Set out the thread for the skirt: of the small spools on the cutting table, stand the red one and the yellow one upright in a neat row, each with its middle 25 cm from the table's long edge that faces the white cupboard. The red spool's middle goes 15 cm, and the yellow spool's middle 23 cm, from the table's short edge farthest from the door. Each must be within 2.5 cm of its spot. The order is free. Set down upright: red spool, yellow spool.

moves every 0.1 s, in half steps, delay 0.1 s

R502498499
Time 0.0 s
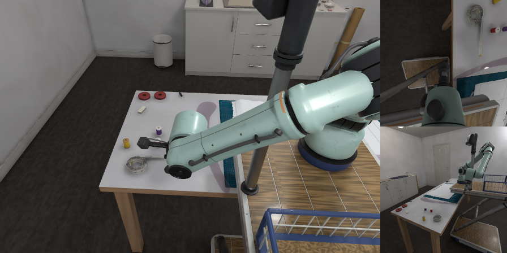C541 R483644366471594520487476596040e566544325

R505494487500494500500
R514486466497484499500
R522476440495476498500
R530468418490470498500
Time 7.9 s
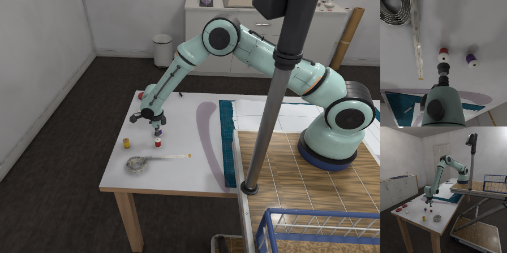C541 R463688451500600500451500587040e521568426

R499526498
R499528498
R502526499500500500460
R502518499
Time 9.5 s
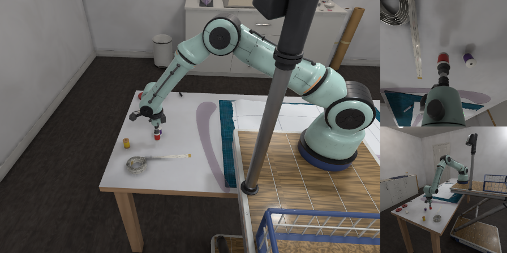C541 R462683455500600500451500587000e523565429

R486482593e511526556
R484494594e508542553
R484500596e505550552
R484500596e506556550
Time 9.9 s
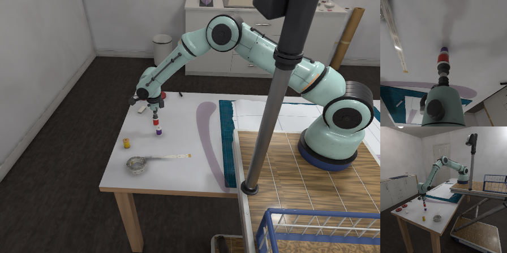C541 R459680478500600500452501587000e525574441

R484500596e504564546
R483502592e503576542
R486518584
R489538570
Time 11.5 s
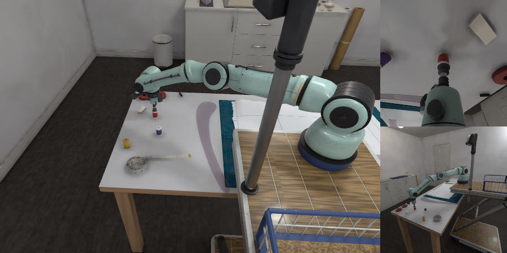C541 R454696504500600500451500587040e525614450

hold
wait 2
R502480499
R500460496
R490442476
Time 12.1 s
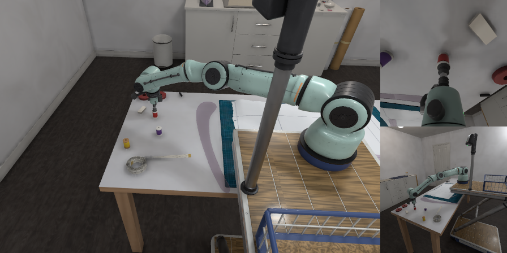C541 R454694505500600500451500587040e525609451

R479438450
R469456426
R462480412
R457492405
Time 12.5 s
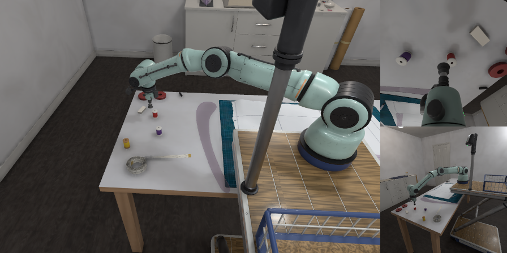C541 R449684492500600500452500587040e521597444

R456496403
R456496403501500502500
R457496405
R460498406
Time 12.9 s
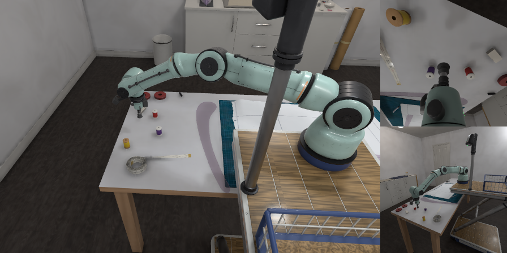C541 R438684472500600500452500587040e516596433

R461500410
R465502424
R474510439
R485516461
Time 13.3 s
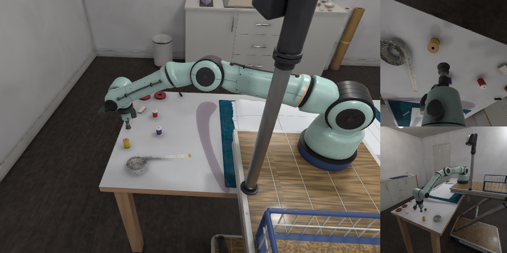C541 R430685454500600500451500587040e512601423

R493516479
R498510490
hold
hold
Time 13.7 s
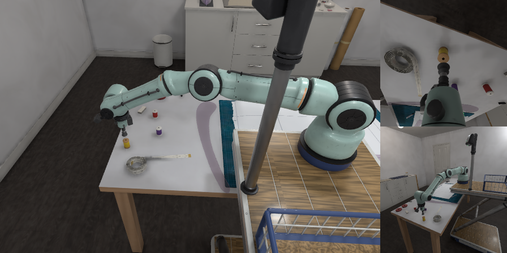C541 R428688450500600500451500587040e511604421

hold
hold
R502512499
R502526499
R504530498
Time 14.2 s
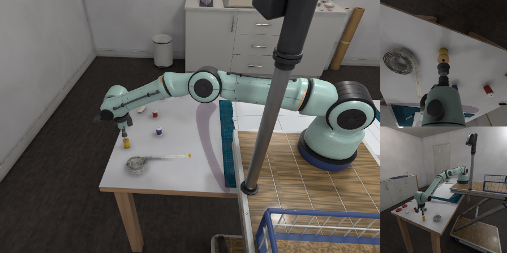C541 R428691450500600500452500587040e511607420

R502524499502500499460
R502518499
R501512497
R501506497
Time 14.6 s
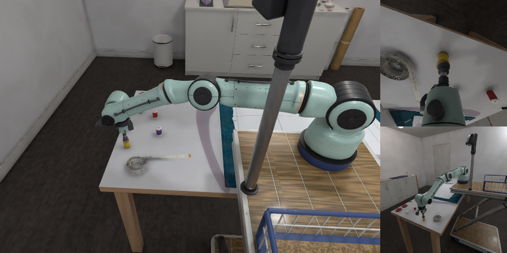C541 R428696450500600501452499587000e511613420

hold
hold
R502480499
R506460504e503444518
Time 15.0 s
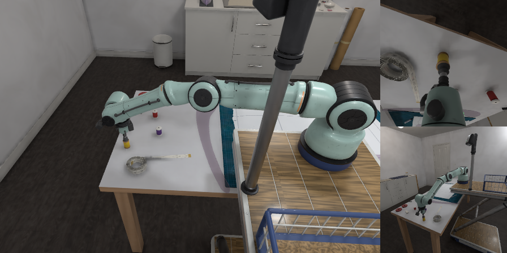C541 R428695450500600501452500587000e511611420

R522450525
R542454547
R556470565
R565488575
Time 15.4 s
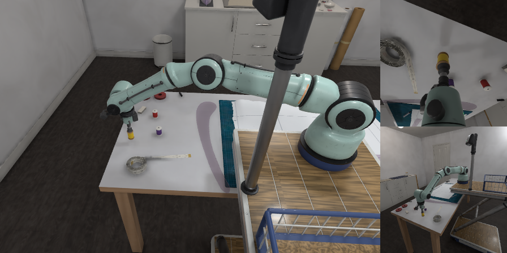C541 R436686459500600501451499587000e515593429

R568498578
R567498576
R568498578
R566498578
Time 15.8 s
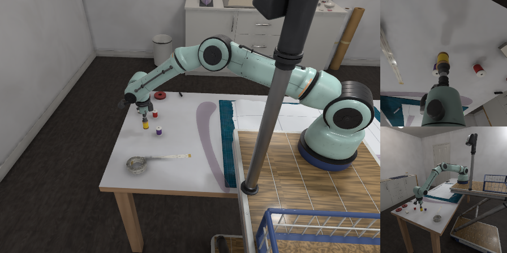C541 R453686479500600501451499587000e521584439

R568498578
R568498578
R565502575
R560504570
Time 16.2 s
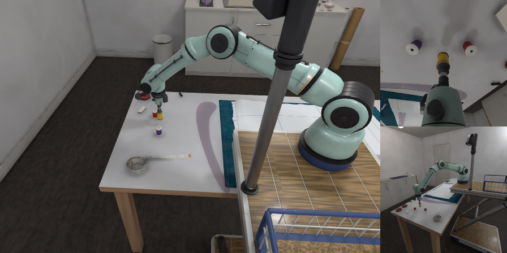C541 R466686494500600501452499587000e528580450

R550516557
R537530541
R518534523
R508530508e504524514
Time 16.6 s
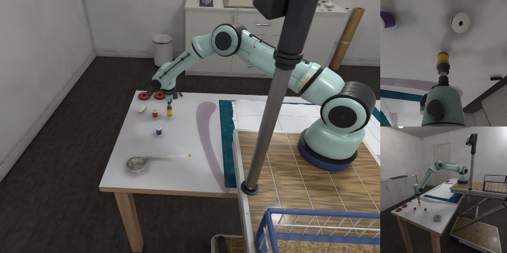C541 R474692503500600501451500587000e532584456

R502522499
R502516499
hold
R499500498500500500530
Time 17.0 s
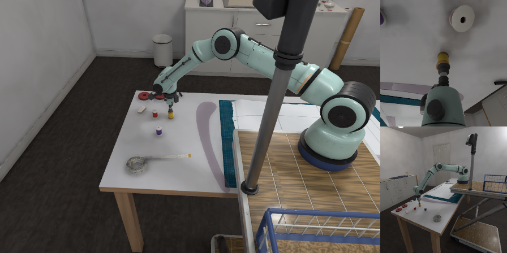C541 R475696504500600501451500587000e532587457

hold
hold
hold
hold
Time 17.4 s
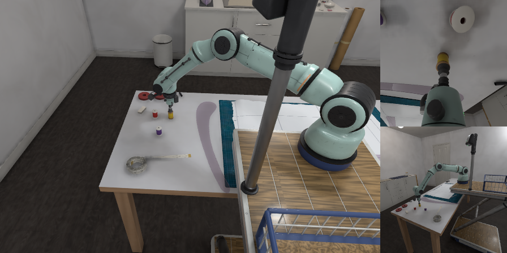C541 R474696504500600500451500587040e532587457

hold
R502482499
R502466499502500504500
R504454498506500515500
R506448498510500528500
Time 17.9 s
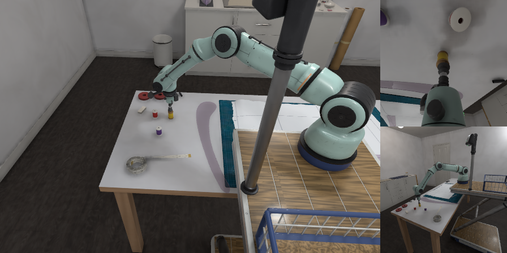C541 R474692504498600501452498587040e533580456

R506444498512500534500
R507444497515500535500
R509444496515500535500
R510444493512500534500
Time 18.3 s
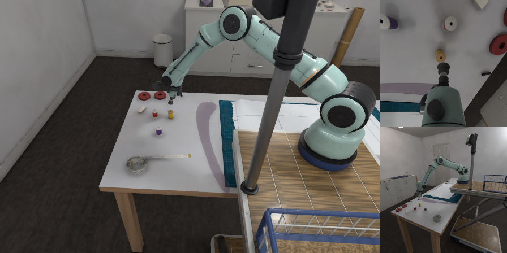C541 R476680503473595512455476586040e539563454

R510446493512500534500
R512448493514500533500
R518448492515500535500
R520450491513500536500
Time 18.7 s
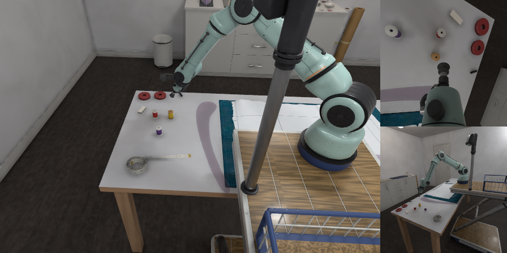C541 R479667502446581523465454582040e547551453

R518460492512500534500e535474511
R514472492513500531500
R508484494509498520500
hold
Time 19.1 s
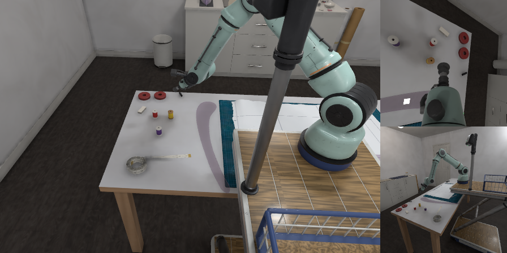C541 R481661501431567529476442577040e552547455

hold
hold
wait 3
R499498498
hold
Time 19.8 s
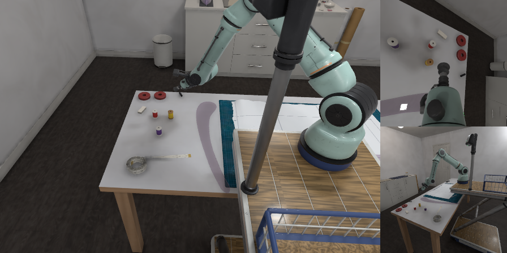C541 R481661501430566528476441577040e553547456

R501498497
hold
hold
hold
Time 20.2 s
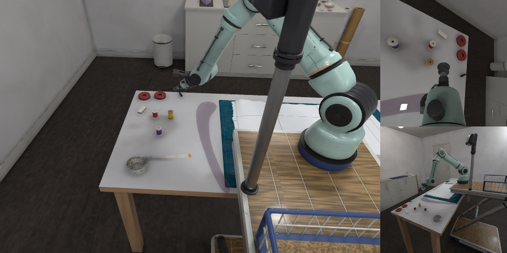C541 R481661501430566528476441577040e553547456

hold
hold
hold
hold
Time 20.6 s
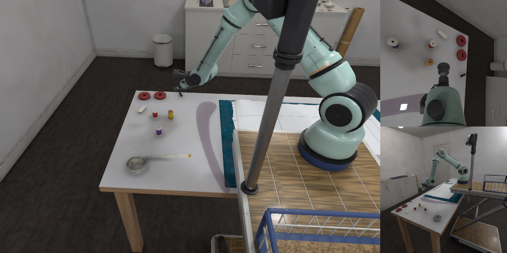C541 R481661501430566528476441577040e553547456

done
